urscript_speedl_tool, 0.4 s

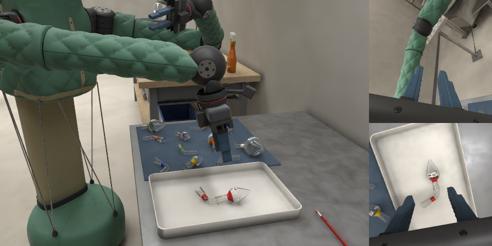R 92 352 648, 22 97 -8, 15 -11 -98, 57. L -97 85 994, -72 20 -66, -6 94 35, 27. Camera 488, 0 39 92, 100 0 0

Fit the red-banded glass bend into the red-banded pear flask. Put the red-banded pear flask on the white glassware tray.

halt
